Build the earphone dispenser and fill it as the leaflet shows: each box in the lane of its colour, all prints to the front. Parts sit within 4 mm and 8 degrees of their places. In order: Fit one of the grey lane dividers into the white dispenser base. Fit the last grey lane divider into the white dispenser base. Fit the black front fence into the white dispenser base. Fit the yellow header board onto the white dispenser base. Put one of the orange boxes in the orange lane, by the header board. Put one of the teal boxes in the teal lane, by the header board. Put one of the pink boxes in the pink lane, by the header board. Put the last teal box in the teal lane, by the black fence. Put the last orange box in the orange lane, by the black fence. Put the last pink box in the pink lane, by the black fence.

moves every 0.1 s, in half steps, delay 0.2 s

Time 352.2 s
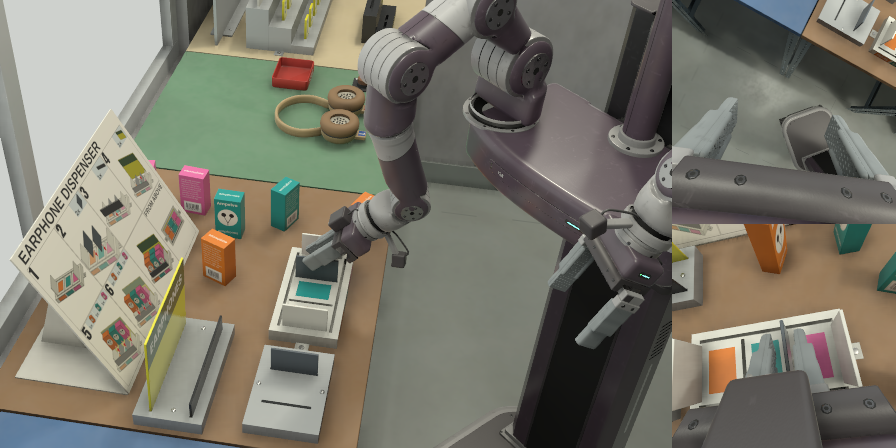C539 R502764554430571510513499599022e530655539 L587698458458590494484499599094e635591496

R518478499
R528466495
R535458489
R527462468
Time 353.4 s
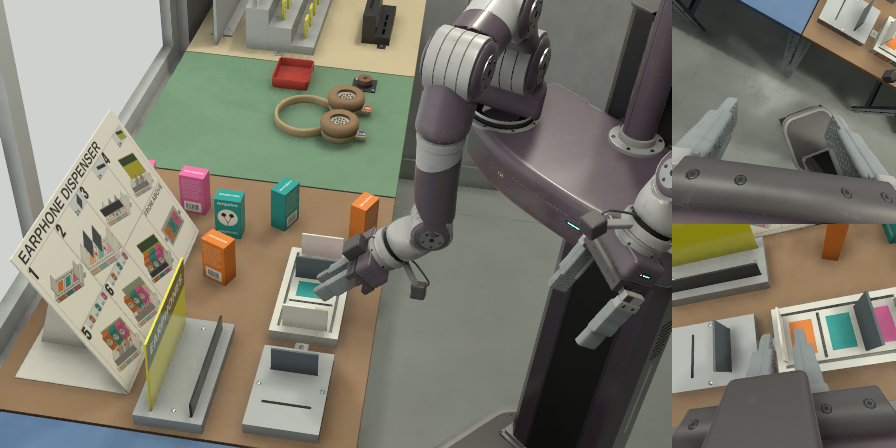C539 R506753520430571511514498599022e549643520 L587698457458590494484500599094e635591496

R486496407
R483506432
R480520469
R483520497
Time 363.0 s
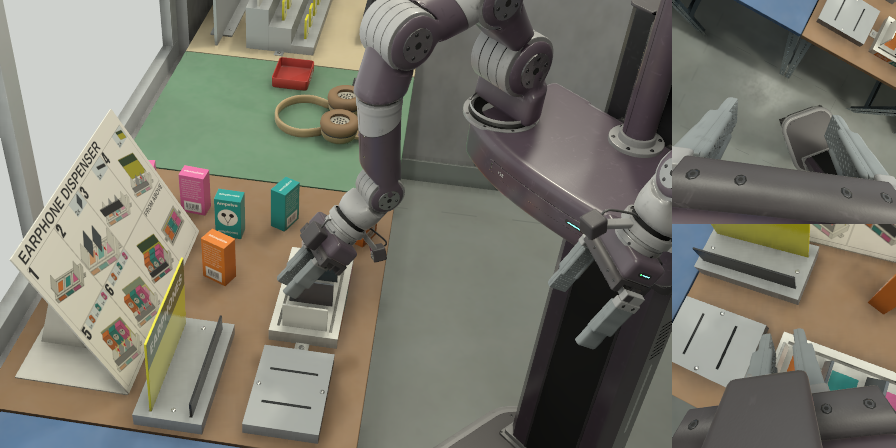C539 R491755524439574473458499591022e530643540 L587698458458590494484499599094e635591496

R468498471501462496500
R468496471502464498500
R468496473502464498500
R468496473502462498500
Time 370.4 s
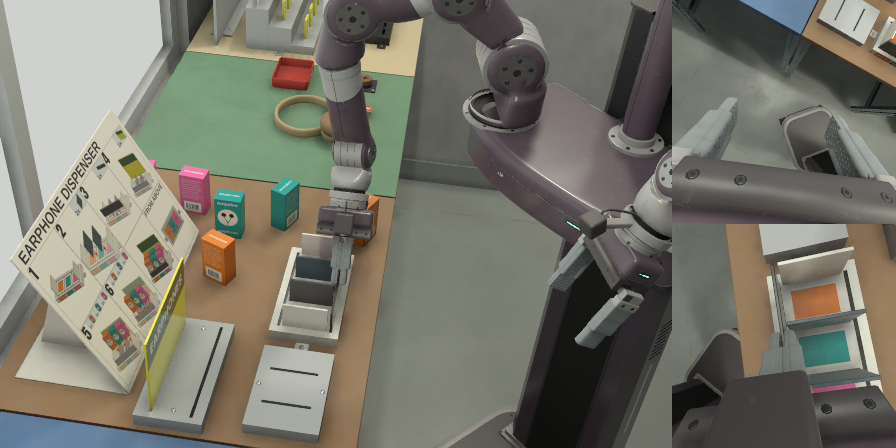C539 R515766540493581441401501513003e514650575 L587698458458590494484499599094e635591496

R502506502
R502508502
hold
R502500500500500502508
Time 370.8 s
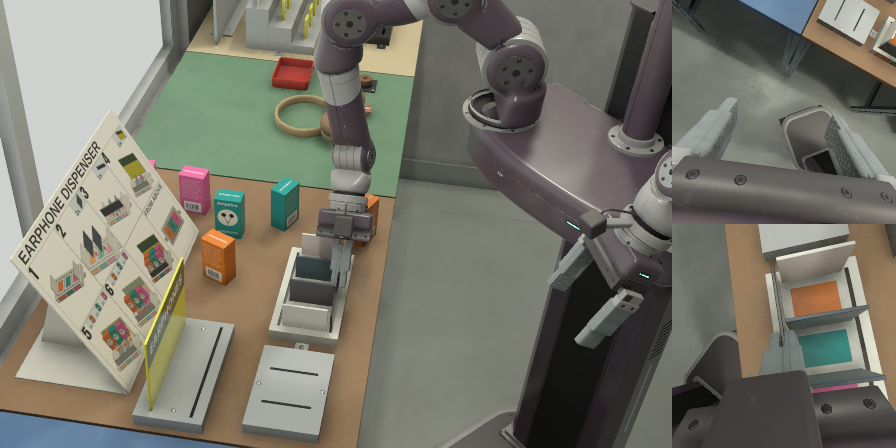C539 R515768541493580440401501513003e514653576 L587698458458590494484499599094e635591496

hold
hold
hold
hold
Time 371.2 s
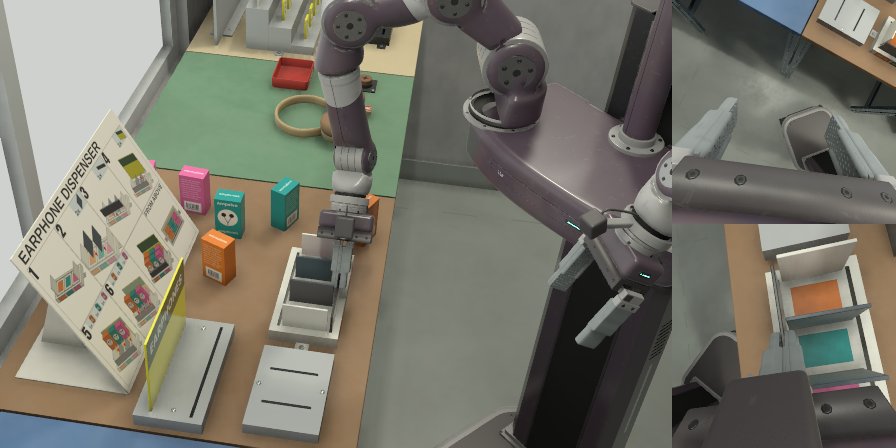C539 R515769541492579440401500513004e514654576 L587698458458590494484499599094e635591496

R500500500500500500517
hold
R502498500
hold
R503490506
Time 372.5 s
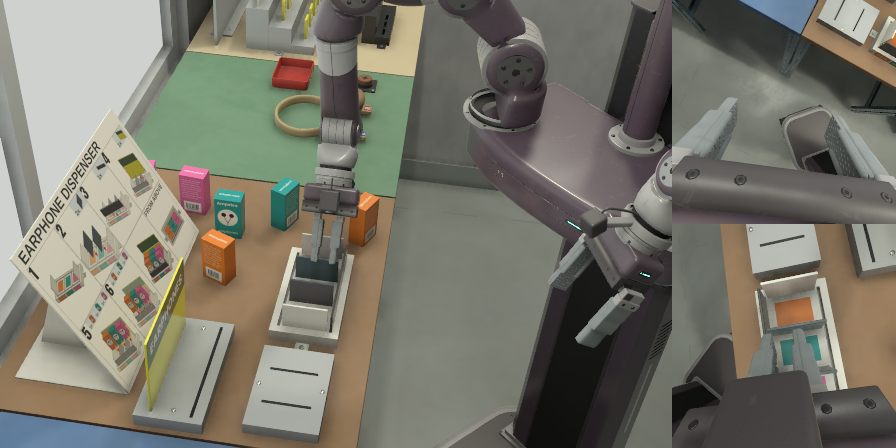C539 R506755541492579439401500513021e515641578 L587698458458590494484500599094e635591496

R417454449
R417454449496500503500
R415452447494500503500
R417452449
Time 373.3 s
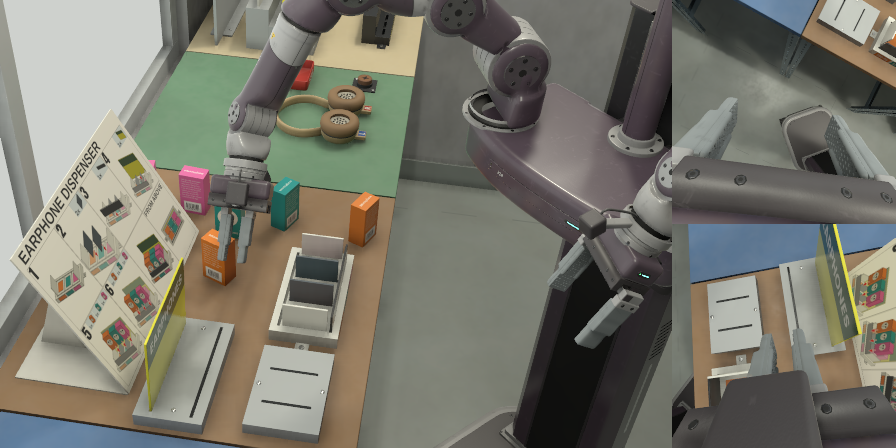C539 R468736517490576436401498513021e512633563 L587698458458590494484500599094e635591496

R421462448496500503500
R440482454
R467506466
R488516480
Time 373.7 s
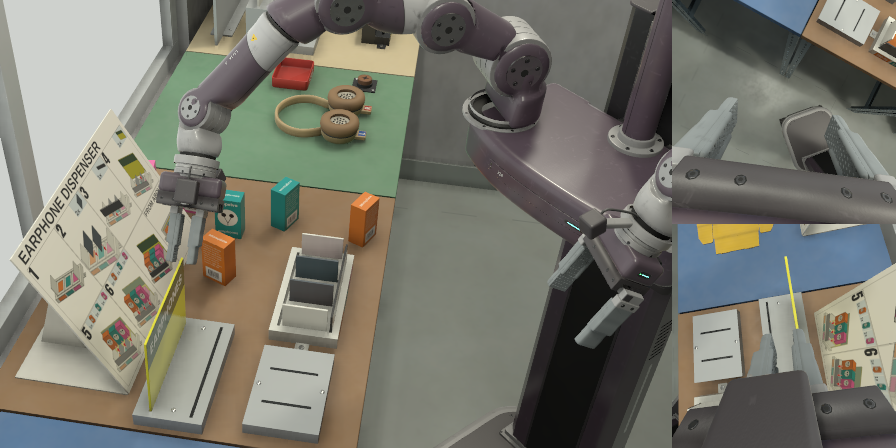C539 R451728506490575435401497513021e509638558 L587698458458590494484500599094e635591496

hold
hold
hold
hold
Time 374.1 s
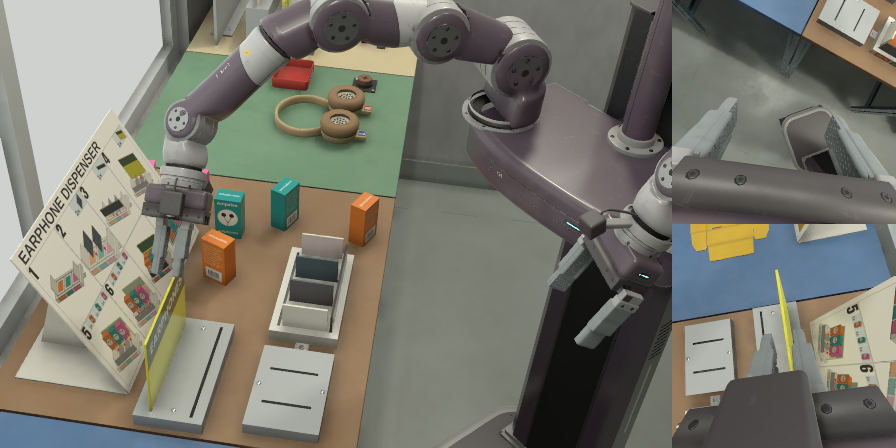C539 R448730502489575435401497513021e507644555 L587698458458590494484499599094e635591496

R499512492497500496510
R497524482497502494500
R498532478
R497532476500500498500
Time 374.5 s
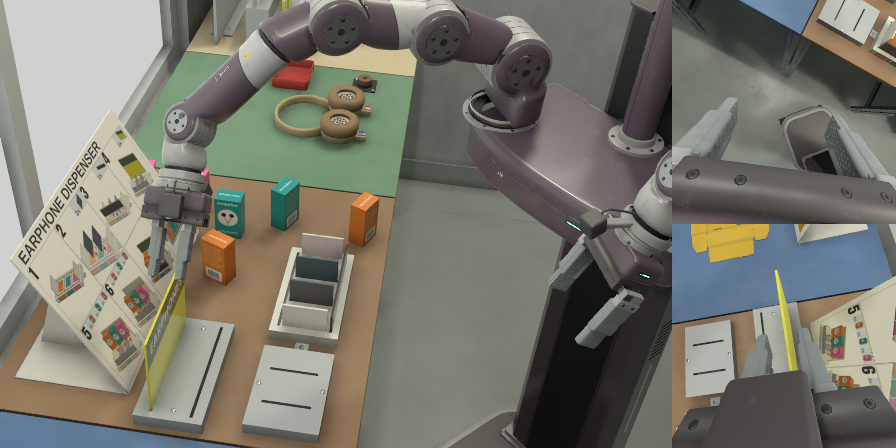C539 R448732501490574434401499513031e507646555 L587698458458590494484499599094e635591496

R498528480
R499522486
R500512492
hold
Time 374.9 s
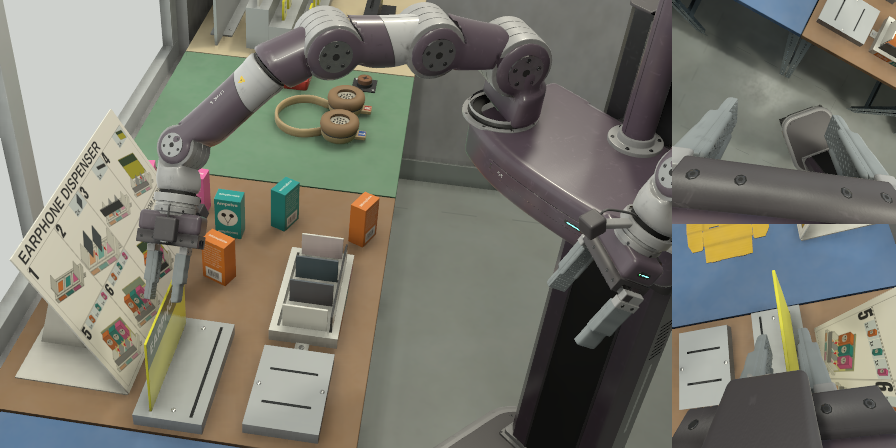C539 R447739496492575434401501513031e505654552 L587698458458590494484499599094e635591496

hold
hold
hold
R502498502500500500470
hold
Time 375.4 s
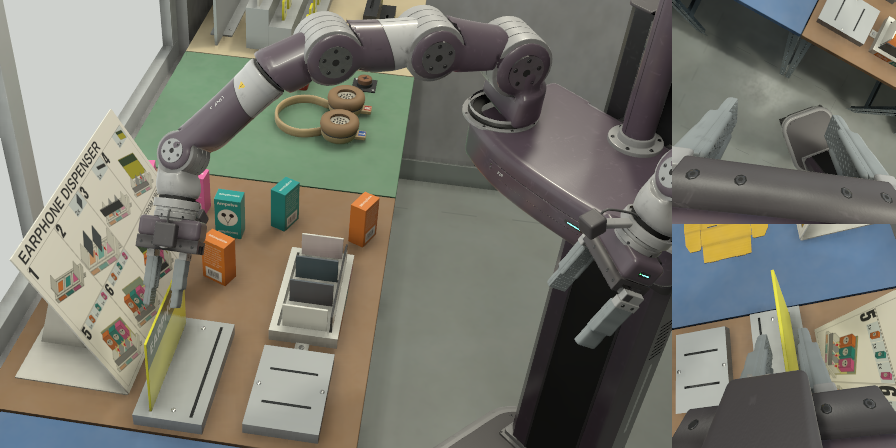C539 R446740495491574434401500514031e505656551 L587698458458590494484499599094e635591496

hold
hold
R504494499
R506480499
R506462501
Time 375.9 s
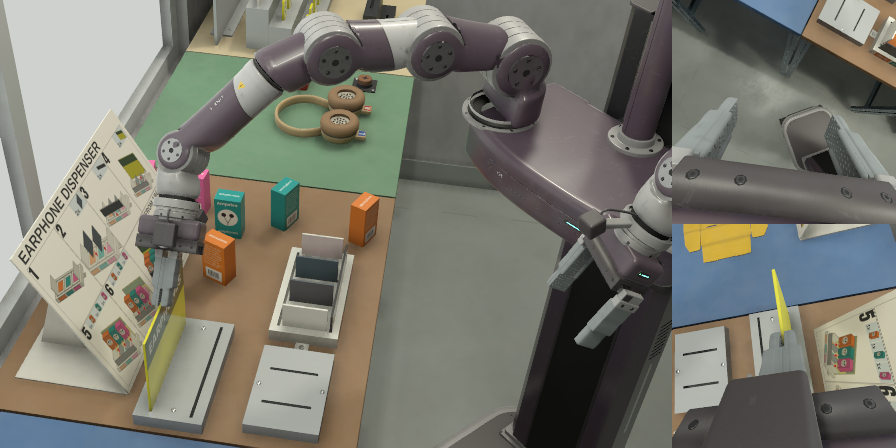C539 R446740495491574434401500513003e505656552 L587698458458590494484499599094e635591496

R507446503
R510440508
R528452529
R551474555
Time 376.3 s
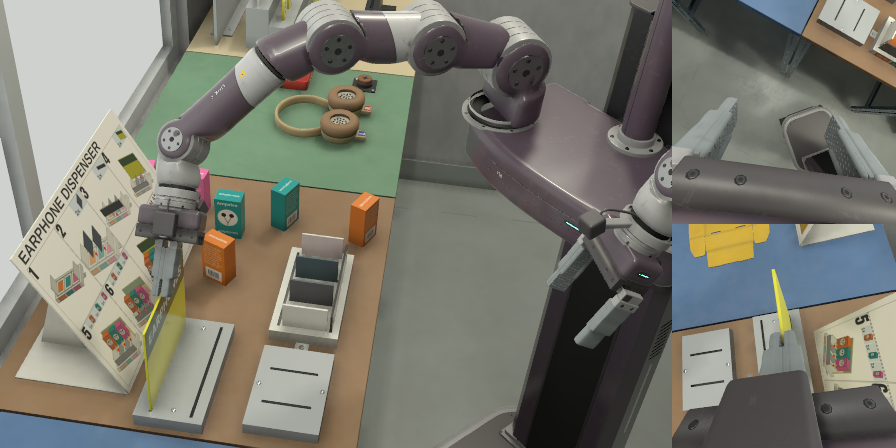C539 R447733495491574434401500514003e506650552 L586698458458590494484499599094e635591496

R566490571
R571500576
R574502578
R574504578
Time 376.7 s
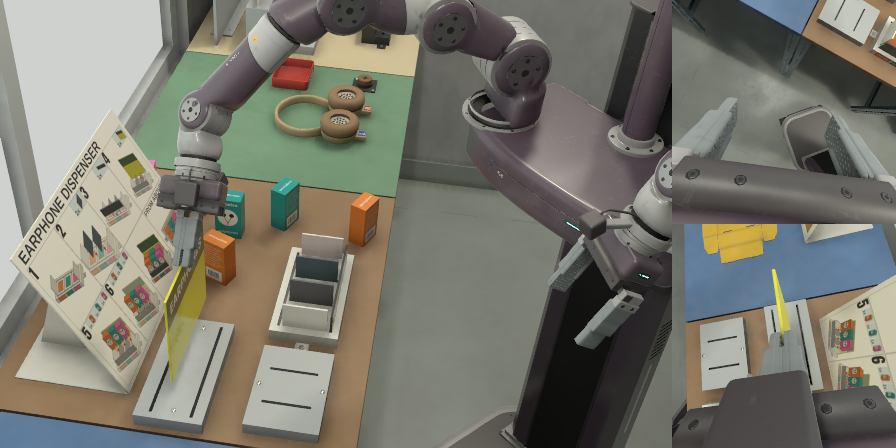C539 R456727505490574434401500514003e510636557 L587698458458590494484499599094e635591496

R572504578
R574504578
R574504578
R571504576
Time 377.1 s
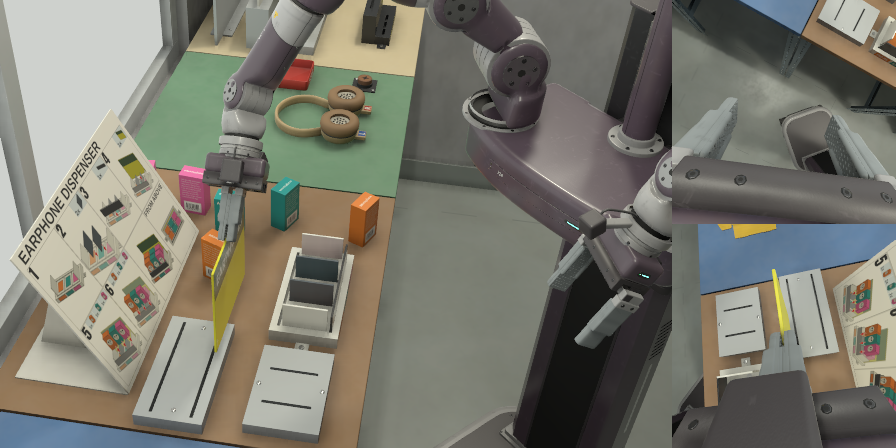C539 R471727522491574433401500514003e515627567 L587698458458590494484499599094e635591496

R569506572
R563508565
R543518545
R520526521
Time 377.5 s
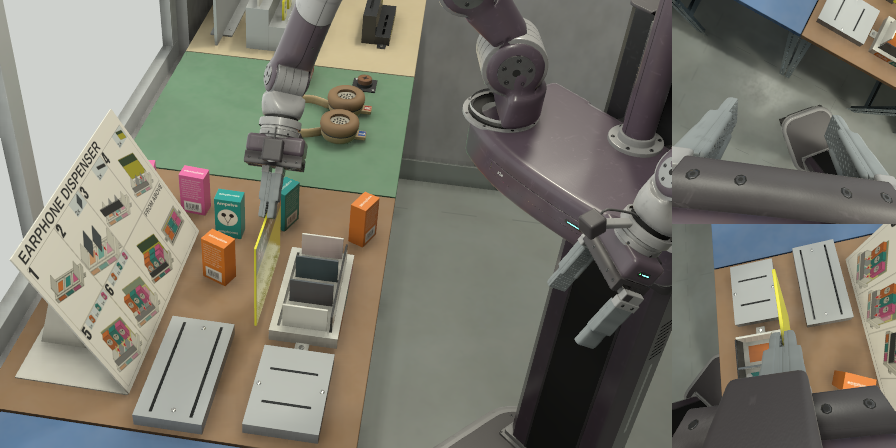C539 R485728539491574433401500514003e520622577 L587698458458590494484499599094e635591496

R507520507
hold
hold
hold
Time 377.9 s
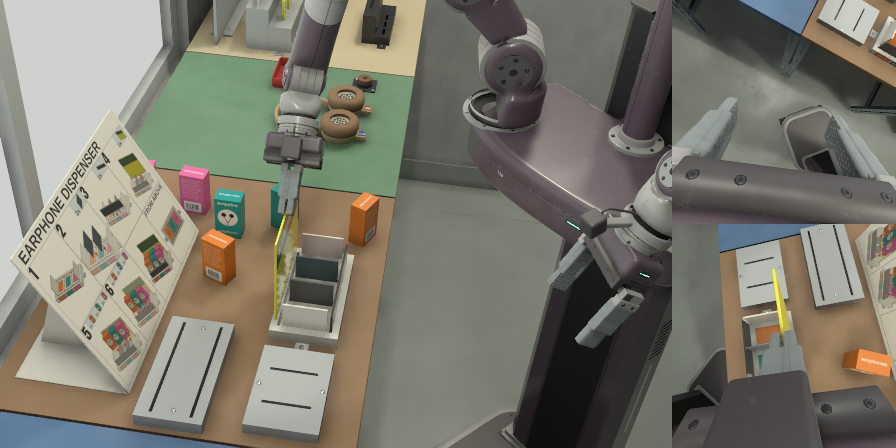C539 R491732545491574433401501514003e519624582 L587698458458590494484500599094e635591496

hold
hold
R507498497502500502508
R511500496
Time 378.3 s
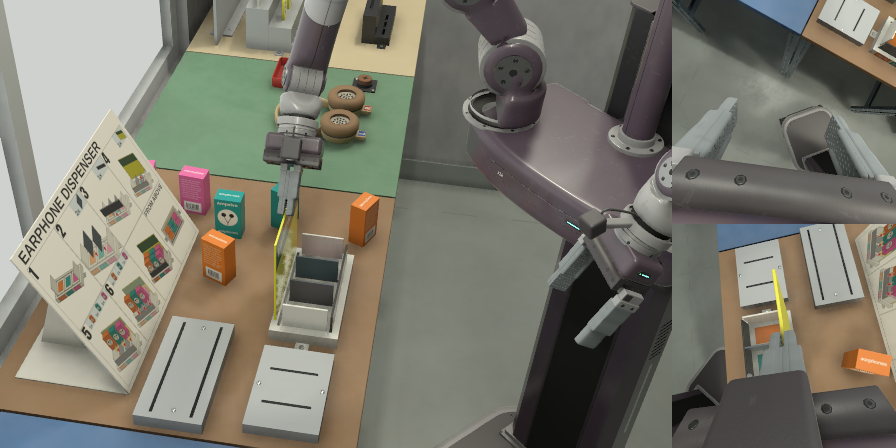C539 R491732545491574434401501514003e519624582 L587698458458590494484499599094e635591496

R511500496504500499500
R509502496
R506504497
R502504498500500502500
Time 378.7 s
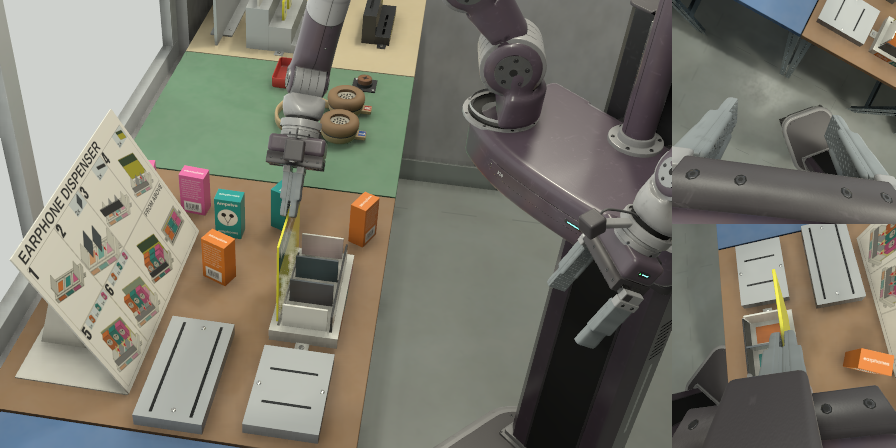C539 R492733544491575435401500514004e520623581 L587698458458590494484500599094e635591496

R500504498
R500504498
R500504498
R500504498
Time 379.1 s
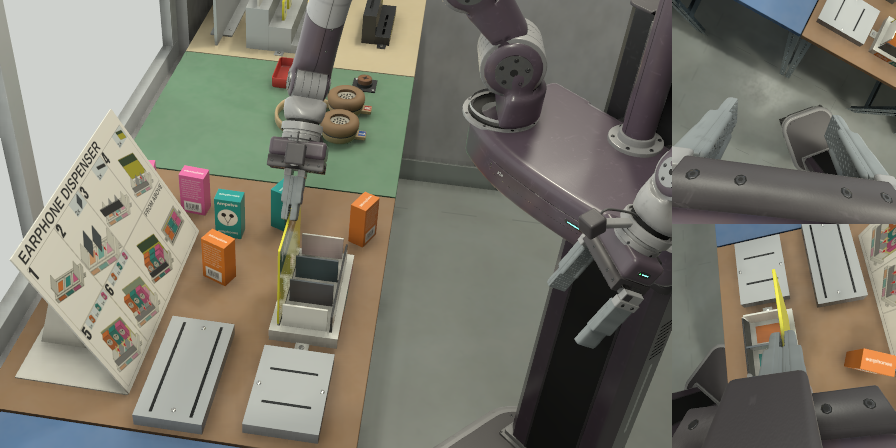C539 R492734544491576436401499514004e520624580 L587698458458590494484500599094e635591496

R500504502498500500500
R501506506496500501500
R499506506496500501508
R497506505
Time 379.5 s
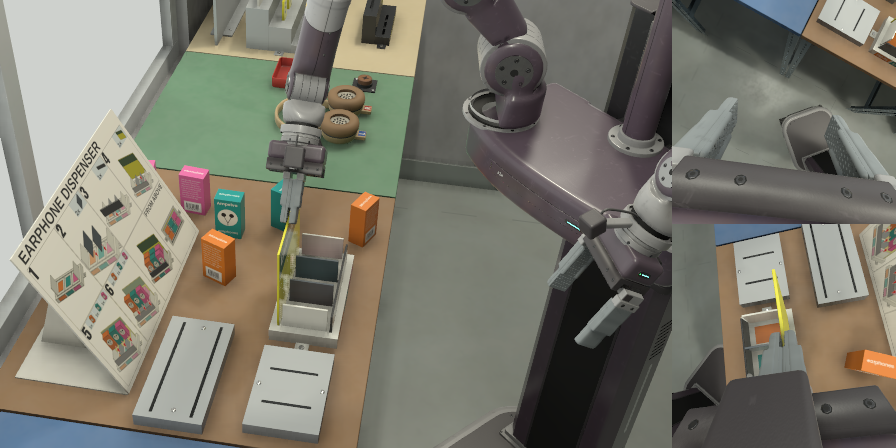C539 R492736543491575435401500513004e519625580 L587698458458590494484499599094e635591496

R498508502
R500508500
hold
hold
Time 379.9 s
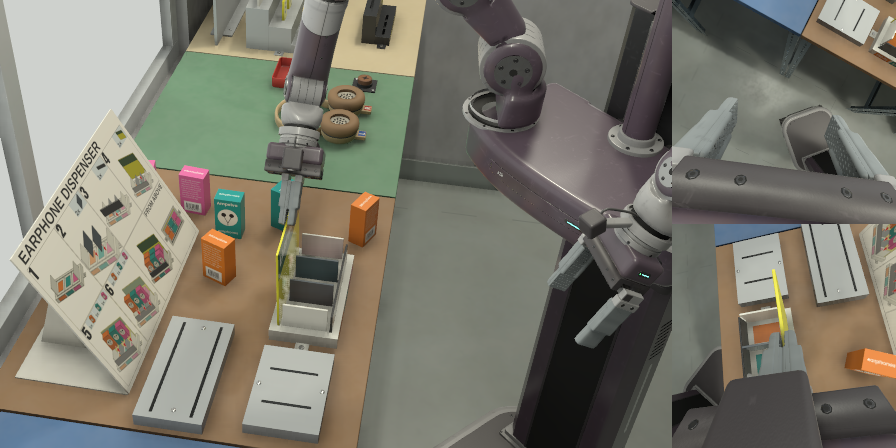C539 R492738544491574434401500513004e517628581 L587698458458590494484500599094e635591496

hold
R502500500500500500512
hold
hold
hold
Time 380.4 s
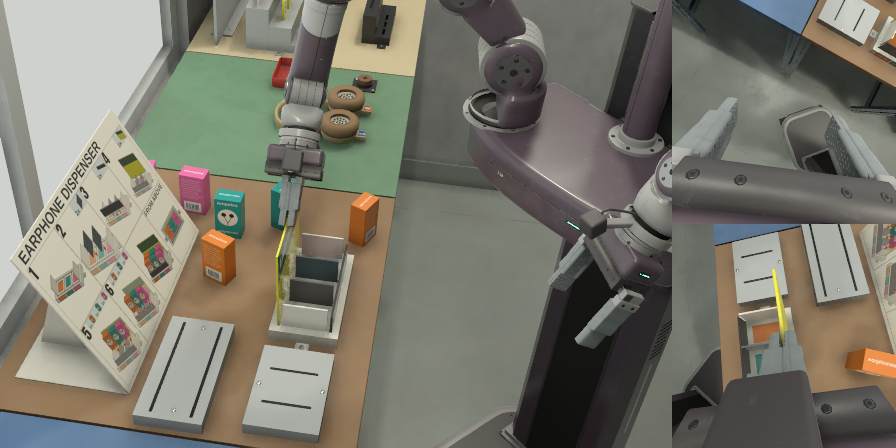C539 R492738544491574434401500513006e517628582 L587698458458590494484499599094e635591496

hold
hold
hold
hold
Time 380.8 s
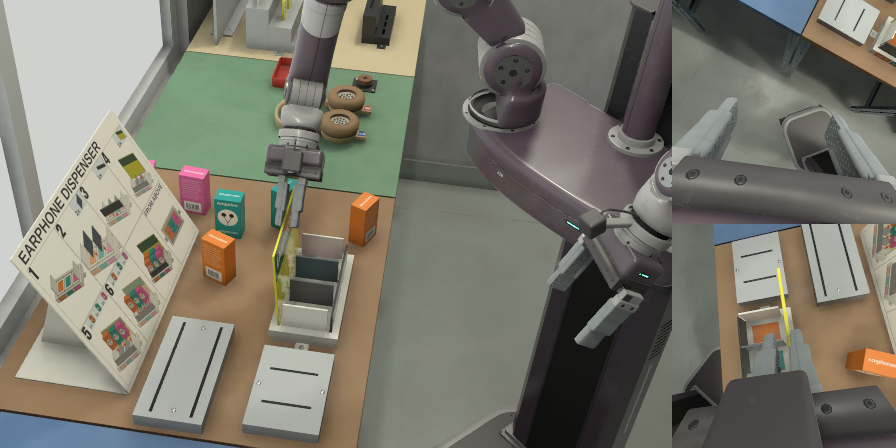C539 R492738544491574434401500513016e517628581 L587698458458590494484499599094e635591496

R502496502500500502497
R502494502
R504496499500500500497
hold
R502498500500500500497
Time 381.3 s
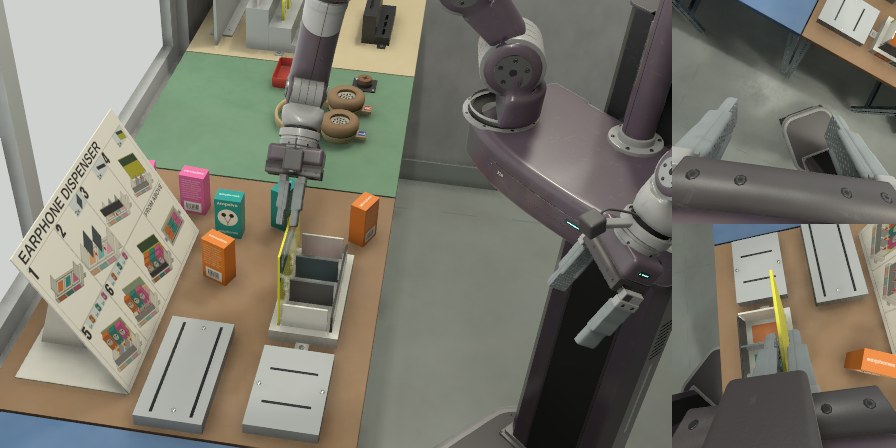C539 R492738544490574434401499513009e517628582 L587698458458590494484500599094e635591496

hold
hold
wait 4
R502498500500500500512
hold
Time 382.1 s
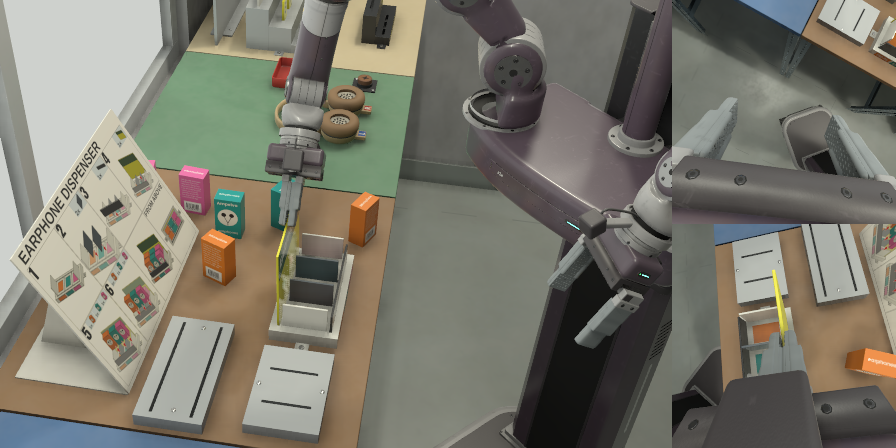C539 R492738544491574434401500513004e517628581 L587698458458590494484500599094e635591496

hold
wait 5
R504486509500500500540
R504472522500500500540
R504460530500500500540
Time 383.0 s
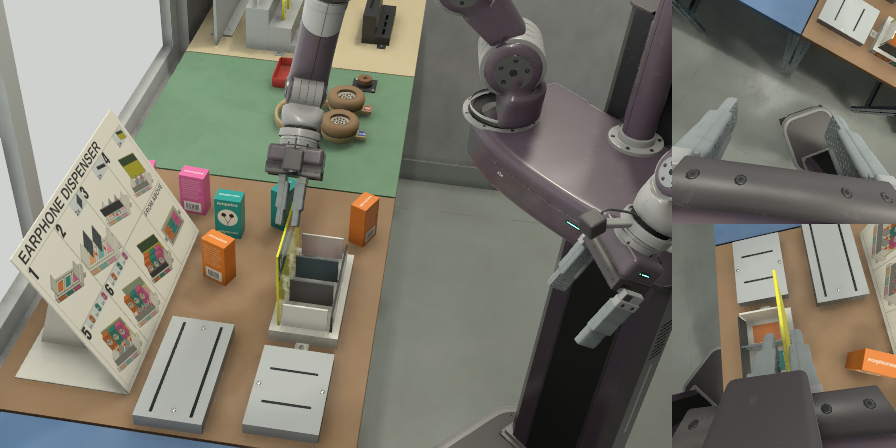C539 R492738544491574434401500513016e517628581 L587698458458590494484499599094e635591496

R499458537500504500523
R474468546498514500500
R447482551498524500500
R429498554498532500500
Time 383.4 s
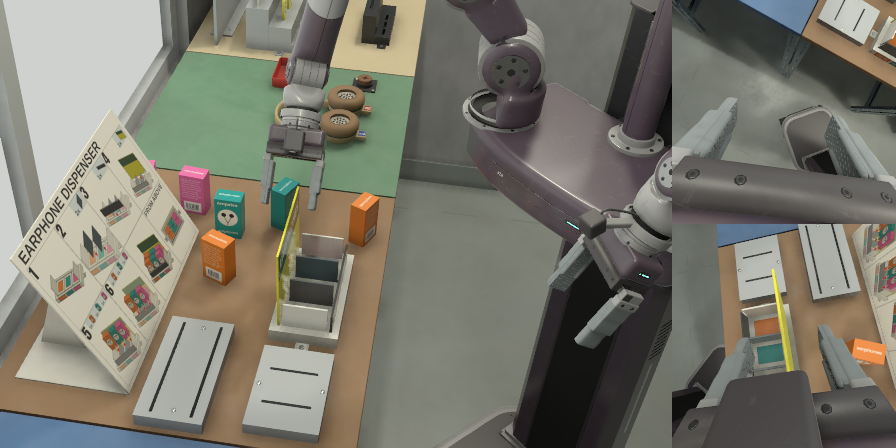C539 R492730550490574434401500515072e521622585 L587698458458590494484499599094e635591496

R422510551496534501500
R431538546496530501500
R444564539498526502500
R454576527500522502500
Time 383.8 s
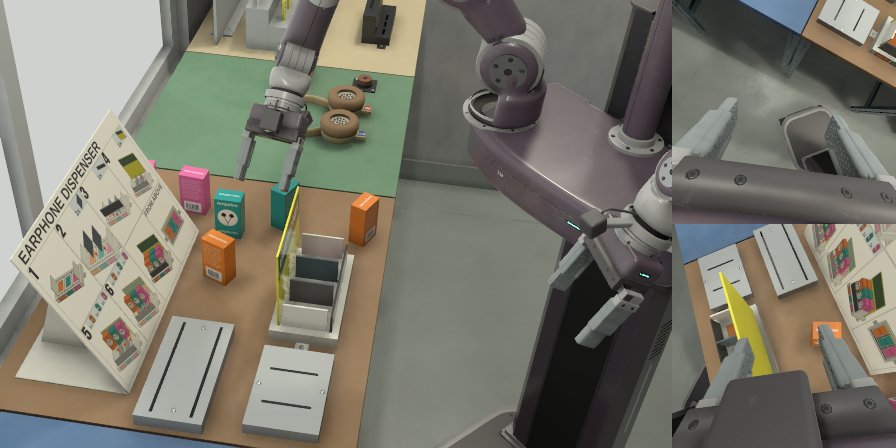C539 R477730562476573436407500536072e520624592 L587698458458590494484499599094e635591496

R464574515500516502500
R476558501500510502500
R488538490
R496518489
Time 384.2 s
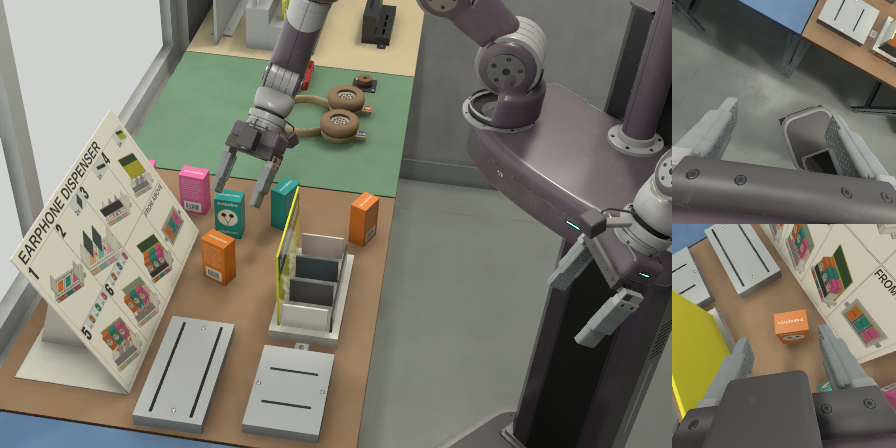C539 R466745568466572439413501549072e513639596 L587698458458590494484500599094e635591496

hold
hold
hold
hold
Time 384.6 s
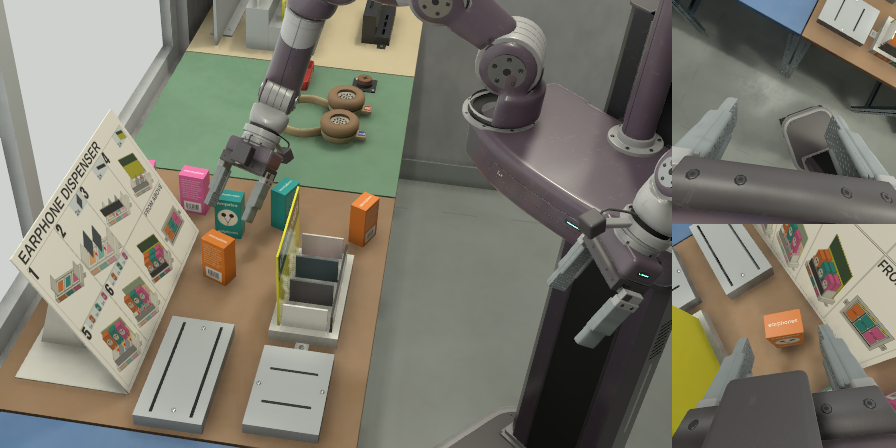C539 R464750566465572440414500551072e511644595 L587698458458590494484500599094e635591496

hold
hold
R504498497
hold
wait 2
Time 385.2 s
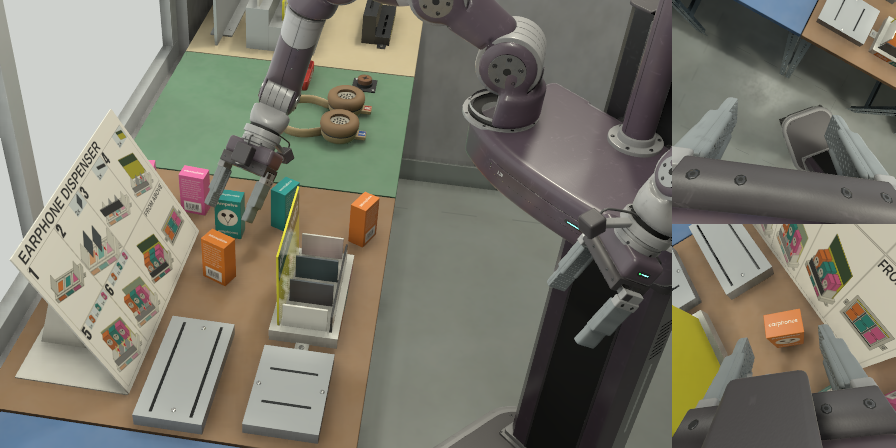C539 R464750566464572440414500551072e511644595 L587698458458590494484500599094e635591496

R496512491
R490528480
R487538472
R487540472
R487534476500500500500
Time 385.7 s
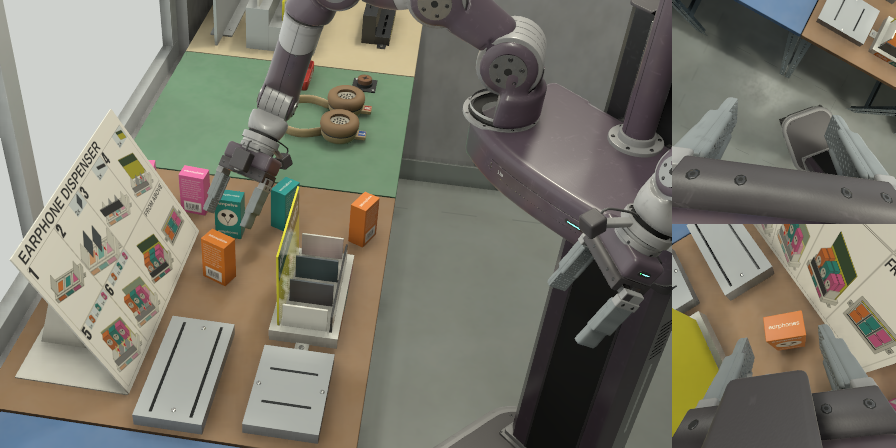C539 R463753564465572440414500551072e509647593 L587698458458590494484500599094e635591496

R490524481
R496512489
hold
hold
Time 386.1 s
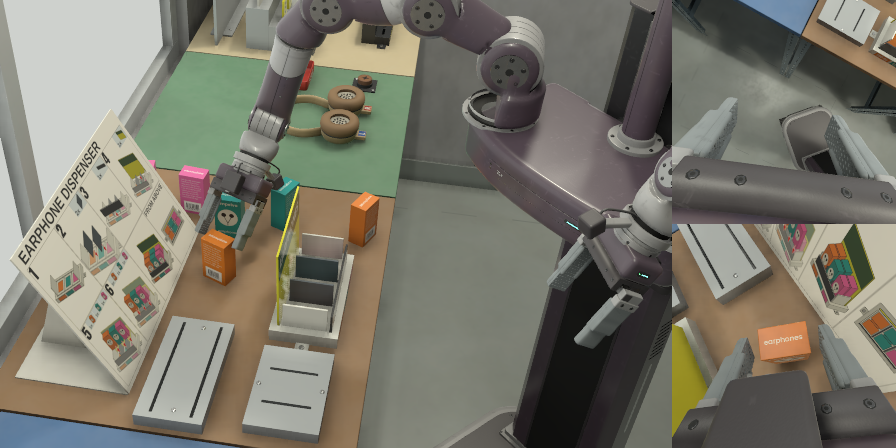C539 R460761559465572440414501551072e506655589 L586698458458590494484500599094e635591496

hold
R502498502500500500497
hold
R502498500500500500497
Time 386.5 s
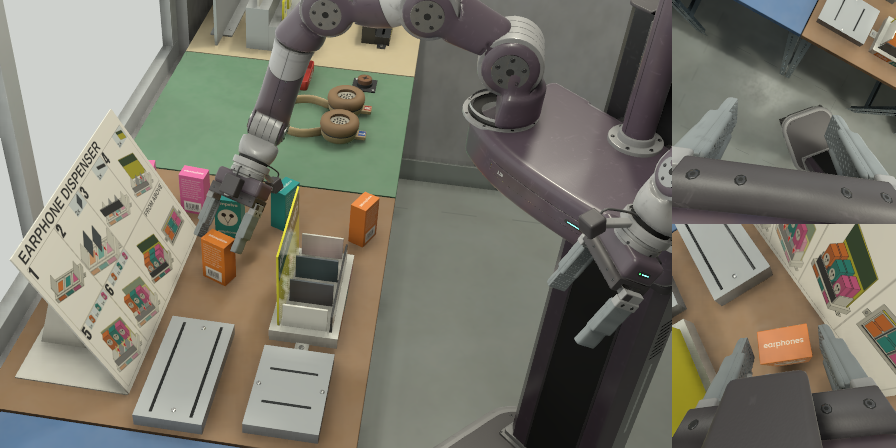C539 R460762558465572440414500551071e506656589 L587698458458590494484500599094e635591496

hold
R504498499500500500497
hold
R502496500500500500497
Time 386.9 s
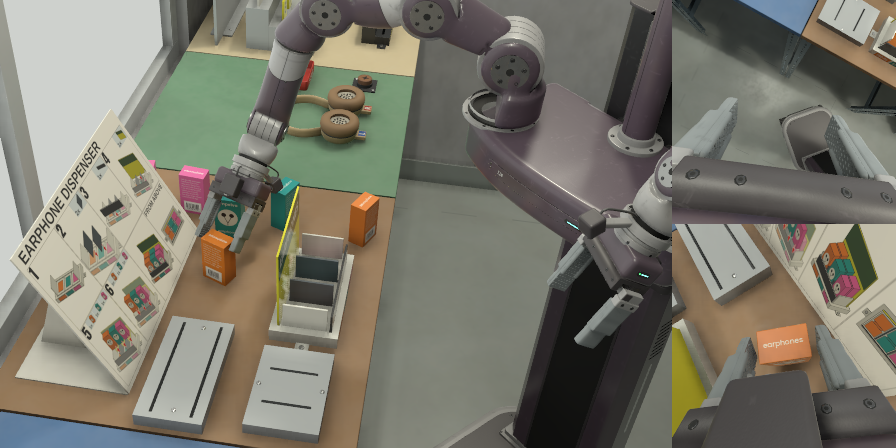C539 R460762558465572440414501551063e506656589 L587698458458590494484500599094e635591496

hold
R502498500500500500497
hold
R502498500500500500497
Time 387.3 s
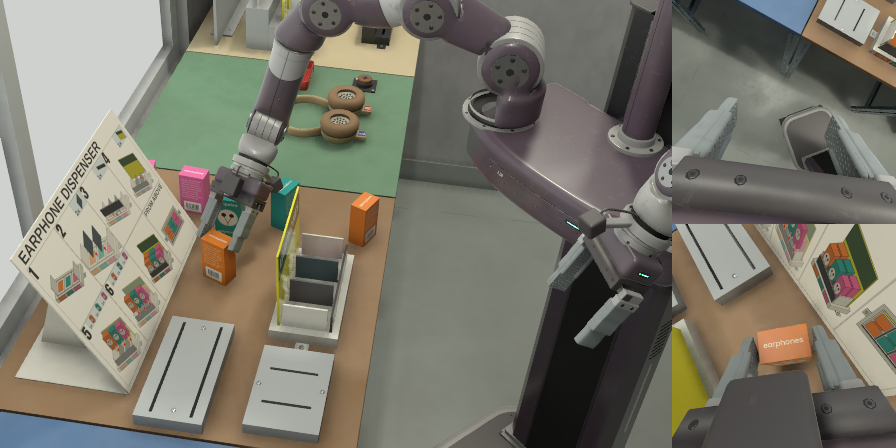C539 R460762558465572440414501551057e506655589 L587698458458590494484500599094e635591496

hold
R502498500500500502497
hold
R504498499500500500497
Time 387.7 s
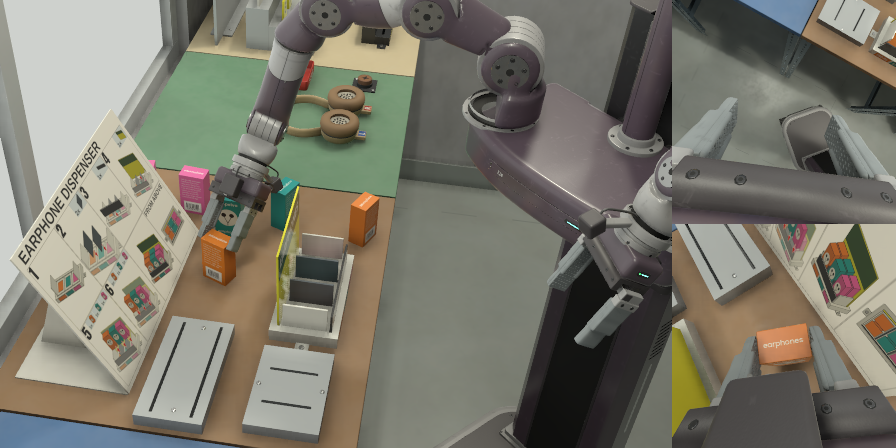C539 R460762558465572440414501551052e506656589 L587698458458590494484500599094e635591496

hold
R502494500
R502478500
R504456501
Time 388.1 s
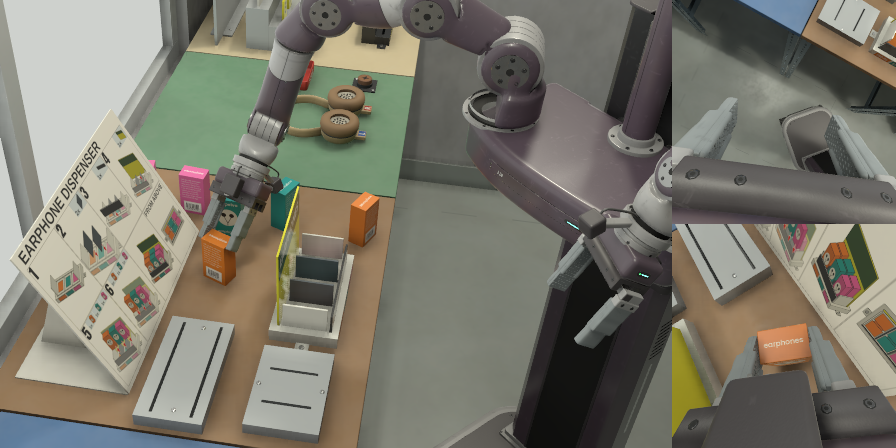C539 R460762558465572440414501551051e506656589 L587698458458590494484500599094e635591496

R514428508500504500500
R523408512500506500500
R532396516500506500500
R536394518500506500500
